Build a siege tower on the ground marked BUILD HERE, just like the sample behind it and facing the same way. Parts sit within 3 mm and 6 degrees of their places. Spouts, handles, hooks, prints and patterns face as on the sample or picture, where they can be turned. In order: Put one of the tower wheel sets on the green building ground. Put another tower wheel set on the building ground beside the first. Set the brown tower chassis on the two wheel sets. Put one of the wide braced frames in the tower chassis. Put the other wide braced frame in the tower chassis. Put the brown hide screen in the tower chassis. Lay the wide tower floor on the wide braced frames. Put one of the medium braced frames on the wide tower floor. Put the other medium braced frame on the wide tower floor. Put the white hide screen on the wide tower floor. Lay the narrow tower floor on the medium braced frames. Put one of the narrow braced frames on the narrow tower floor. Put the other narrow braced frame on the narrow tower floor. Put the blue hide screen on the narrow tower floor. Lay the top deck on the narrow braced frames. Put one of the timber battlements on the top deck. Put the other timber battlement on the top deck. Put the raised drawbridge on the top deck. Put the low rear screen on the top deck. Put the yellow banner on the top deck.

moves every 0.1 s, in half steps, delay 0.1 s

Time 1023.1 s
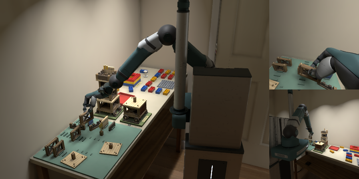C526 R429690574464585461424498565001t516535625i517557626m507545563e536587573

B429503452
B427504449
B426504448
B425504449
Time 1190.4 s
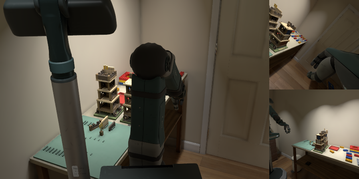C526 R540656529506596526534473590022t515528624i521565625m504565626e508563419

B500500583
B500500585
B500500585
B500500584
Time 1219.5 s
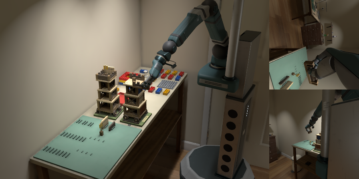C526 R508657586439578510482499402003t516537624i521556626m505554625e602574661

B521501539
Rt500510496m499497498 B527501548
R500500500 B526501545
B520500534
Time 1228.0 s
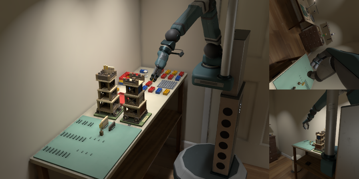C526 R519645582459591506474494404018t515530624i521564625m504564625e601569669

B500500451
B500500444
B500500438
R499498503 B500500433
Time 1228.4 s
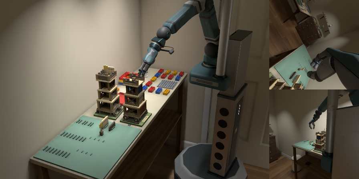C526 R505645601461591512459494409018t515530624i521564625m504564625e599569674

B500500428
B500500423
B500500420
B500500417
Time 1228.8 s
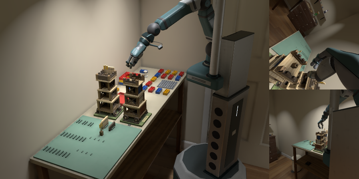C526 R489645632464591520441495420018t515530624i521564625m504564625e597569682

B500500416
B499500415
B499500416
B500500416
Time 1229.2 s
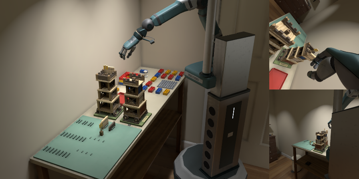C526 R480645669470591529423494437018t515530624i521564625m504564625e598569692

B500500418
B500500422
B500500425
B500500430
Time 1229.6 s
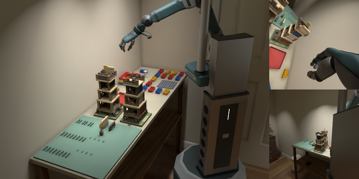C526 R481645707478591535410495457018t515530624i521564625m504564625e600569701

B500500436
R500500500 B500500442
B500500448
B500500455
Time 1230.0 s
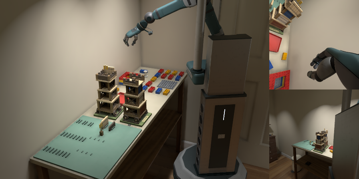C526 R487645735485591538404494474018t515530624i521564625m504564625e603569708

R500500500 B500500463
B500500471
R499500498 B500500480
B500500489
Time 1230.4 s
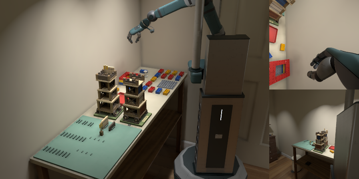C526 R493645750489591540401494484018t515530624i521564625m504564625e606569711

R501500497 B499500496
B496500499
B491500498
B485500497
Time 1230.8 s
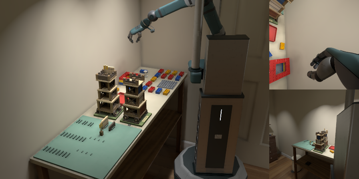C526 R494645751489591540401494486018t515530624i521564625m504564625e607569711

B479500495
B474500494
B469500492
R500498500 B464500491
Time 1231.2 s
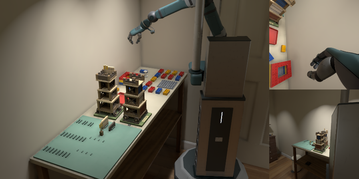C526 R494645743490591540401494487018t515530624i521564625m504564625e606569703

B460500489
B455500488
B450501487
B446501487
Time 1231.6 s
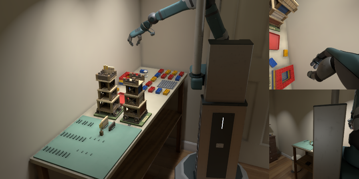C526 R494645730491591540401494490018t515530624i521564625m504564625e605569688

B443501488
B439501488
B435501485
B433501485
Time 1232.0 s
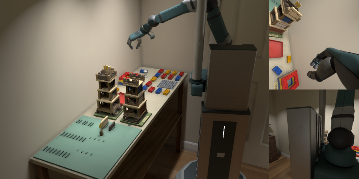C526 R493645711492591540400494494018t515530624i521564625m504564625e603569665

B431501484
B428501484
B426501483
B425501483
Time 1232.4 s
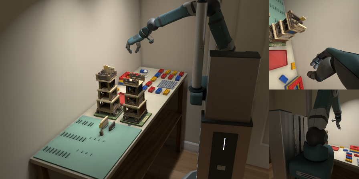C526 R492645688494591541400494499018t515530624i521564625m504564625e599569637

B425501483
B424501483
B423501482
B423501482
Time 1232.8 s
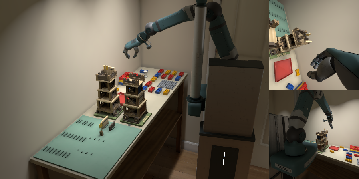C526 R489645663496591541400494504018t515530624i521564625m504564625e593569607

B424501482
B426501483
B428501483
B430501484
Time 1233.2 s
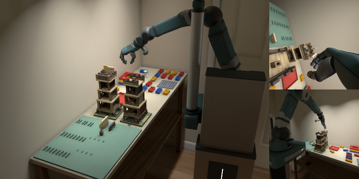C526 R484645639499591541401494509018t515530624i521564625m504564625e586569577

B431501484
B433501485
B437501486
B440501486
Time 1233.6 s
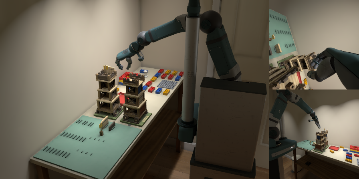C526 R479645617501591541401494514018t515530624i521564625m504564625e578569550

B444501487
B447501488
B452501490
B457501491
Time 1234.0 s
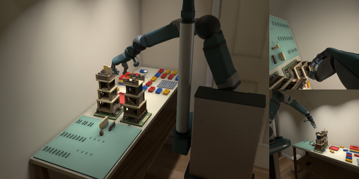C526 R475645600502591541402494518018t515530624i521564625m504564625e571569529

B461501492
B466500494
B471500495
B477500495
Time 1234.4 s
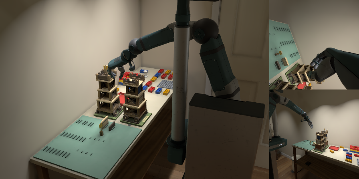C526 R471645587503591541402494520018t515530624i521564625m504564625e565569514

B481500495
B487500497
B493500498
hold
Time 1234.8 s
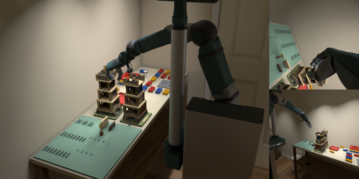C526 R469645582504591541402494521018t515530624i521564625m504564625e562569506

hold
hold
hold
hold
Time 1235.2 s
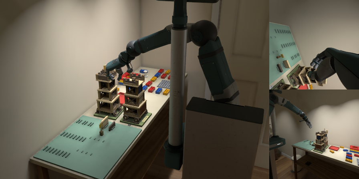C526 R469645583504591541402494521018t515530624i521564625m504564625e562569506

hold
R492520507498502501500
R482544513494504501500
R471574522491508501500
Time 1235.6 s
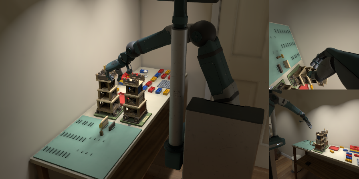C526 R468648583504592540403494522018t515530624i521564625m504564625e561569507

R464592526489510502500
R461600528489510504500
R461602528489512504500
R461602528489512504500
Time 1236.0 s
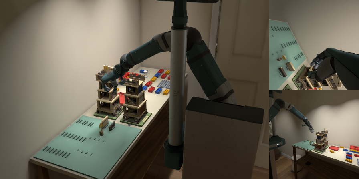C526 R461667589505595532405495530018t515530624i521564625m504564625e550577516

R460602530489510502500
R459602529489510502500
R462602527490512503500
R469598523493510504500
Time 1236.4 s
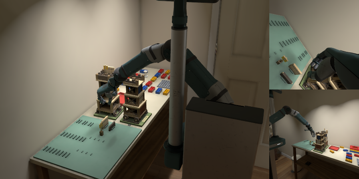C526 R452689594507597523407497538018t515530624i521564625m504564625e537591526

R475588517495508503500
R486570508497504502500
R495552503
R500526500
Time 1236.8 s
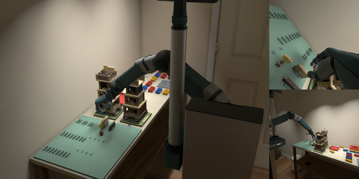C526 R448706597506598519409498542018t515530624i521564625m504564625e530605532

R500508500
hold
hold
R502510499
R501520497
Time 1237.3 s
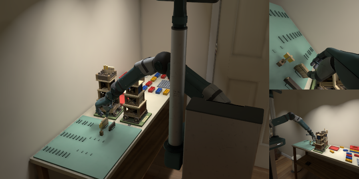C526 R448709597506598519409497542018t515530624i521564625m504564625e529607533

R501528497
R500528500
R500526500
R500522500
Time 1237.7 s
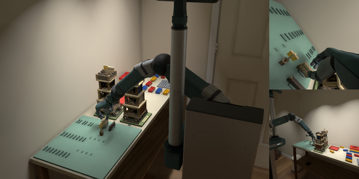C526 R448714597506598519409497542018t515530624i521564625m504564625e527610534

R500512500
hold
hold
Rt500504500i500496500m500495500
R500500500
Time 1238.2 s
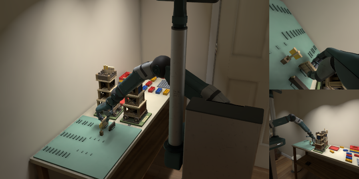C526 R448717597506598519409497542018t515530624i521564625m504564625e527612534

Rt500504500i500496500m500495500
Rt500504500i500495500m500495500
Rt500504500m500495500
Rt500504500i500495500m500494500
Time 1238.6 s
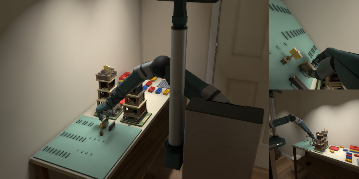C526 R448717597506598519409497542009t515535624i521559625m504558626e527612534

Rt500501500i500498500m500499499
Rt501505498i500498499m500498498
Rt501510497i499496498m500498498
Rt501511496i499495497m500496498
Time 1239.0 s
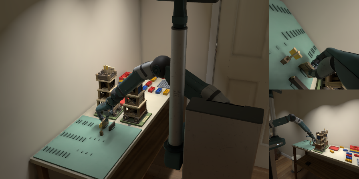C526 R448717597506598519409497542006t515535625i521556626m504556626e527612534

R502496499
R500482500i500494498
R496466498500498500500
R484454489500496500500
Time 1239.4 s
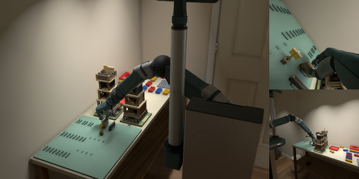C526 R448716597506598519409497542005t515537624i521556625m504556625e527611534

R468448477500494500500
R447450457500490500500
R433454437500486500500
R438458418500484500500
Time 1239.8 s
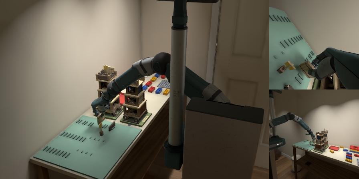C526 R441706592505598520407497538005t515537624i521556625m504556625e527607530

R453456407500484500500
R472452401500484500500
R486450397500484500500
R499452396500486500500
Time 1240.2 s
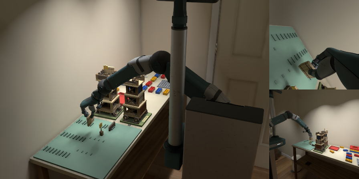C526 R431696574503598520404497527005t515537624i521556625m504556625e525601521

R507456401500486500500
R509466421499490498500
R508478447499494498500
R504488472
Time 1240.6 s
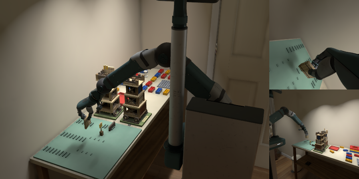C526 R432687555501598521401497517005t515537624i521556625m504556625e529590512

hold
R500500496500500500500
R499500498
B501500500
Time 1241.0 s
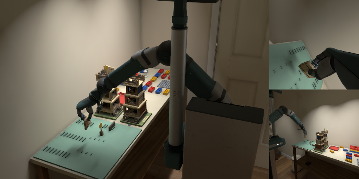C526 R433686551500598520401497516005t515537624i521556625m504556625e531588510

B507500499
B519500497
B534500495
B546500494
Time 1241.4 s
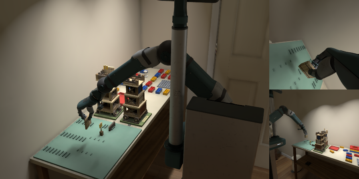C526 R434686554501598521401497516005t515537624i521556625m504556625e532588513

B555500493
B561499491
Rt500509498 B563499491
B562499492
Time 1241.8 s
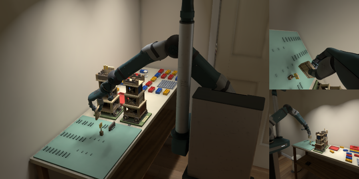C526 R445686577501598520402497518005t515537624i521556625m504556625e542588534

B557500494
B549500494
B539500495
B526500496
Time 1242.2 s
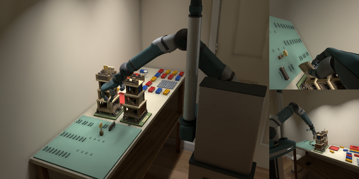C526 R458686602501598520402497520005t515536625i521556625m504556625e554588557

B511500498
hold
hold
hold
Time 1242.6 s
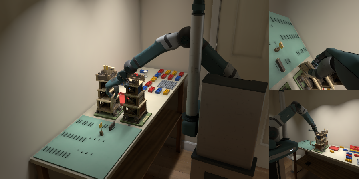C526 R462686609501598520402497521005t515536625i521556625m504556625e558588563

hold
hold
hold
R500478500
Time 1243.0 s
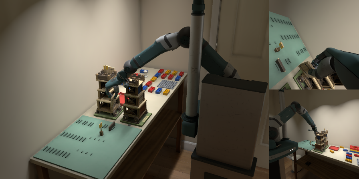C526 R462686609501598520402497521005t515536625i521556625m504556625e557588563

R501454502
R502426499
R502408499
R500398500
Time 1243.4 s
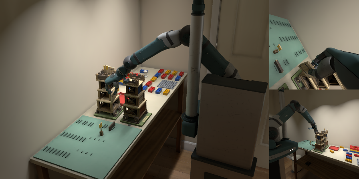C526 R462677609501598520402497521005t515536625i521556625m504556625e560585561

R503396501
R508394502
R521398504499502498500
R544410509498506497500t499510497
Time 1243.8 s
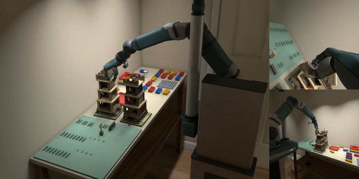C526 R462655609501598521402497521005t515536625i521556625m504556625e567579558

R567428516496510498500
R587450518496512498500
R597468520498514497500
R601478522497514495500
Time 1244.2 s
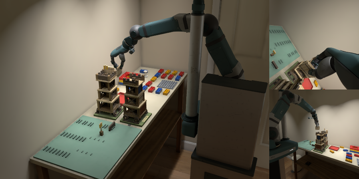C526 R475640612504598518404499527005t514537624i521556625m504556625e578572555

R602486524495516496500
R591502521495516496500
R573520518497512495500
R543534514498506497500
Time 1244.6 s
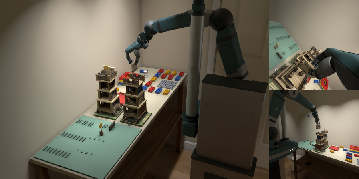C526 R496637616508599515407502537005t514537624i521556625m504556625e591566551

R517538509
R504526502
hold
R503500501500500500500
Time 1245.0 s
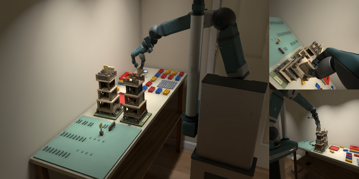C526 R501644617510598514408504540005t514537624i521556625m504556625e592566551

R501498502
hold
hold
R502490499
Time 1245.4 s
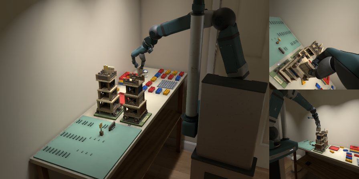C526 R502644617510598514408504540005t514537624i521556625m504556625e592566551

R502484499
R500486500
Rt501510497m500496499
hold
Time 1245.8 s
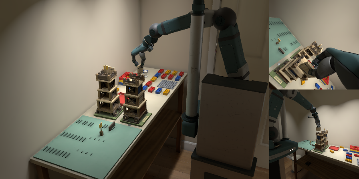C526 R502641617510598514408504540005t514537624i521556625m504556625e593566550

hold
B499500500
B490500500
B477500500
